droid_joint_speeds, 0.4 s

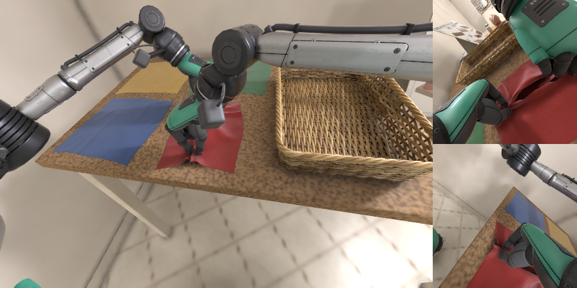R joints 118 6 -90 89 107 -55 -18, 440 202 815, 0 0 -100, -14 99 0, 0, tips 15 40 125, 16 54 126, 7 45 63, -10 41 57, -22 41 52. L joints 101 57 -70 86 113 -79 -55, 596 226 815, 0 0 -100, -15 99 0, 0, tips 15 -37 125, 16 -52 126, 7 -45 63, -10 -42 56, -22 -42 51. Torso joints 82. Base. Head 22 28. Camera 241 34 1097, 59 33 -73, 35 -93 -14

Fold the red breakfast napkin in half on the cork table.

[0.03, 0.00, -0.02, 0.00, 0.04, 0.01, -0.01, 1.00, 0.000, 0.000, 0.000, 0.000, 0.000, 0.000, 0.000, 0.000, 0.000, 0.001, 0.005, -0.003, 0.000, 0.000, 0.000, 0.01, 0.00, 0.00, 0.00, 0.00, -0.01, 0.01, 1.00, 0.000, 0.000, 0.000, 0.000, 0.000, 0.000, 0.000, 0.000, 0.000, 0.000, 0.000, 0.000, 0.000, 0.000, 0.000, 0.003, 0.000, 0.000, 0.000, 0.00, 0.00]
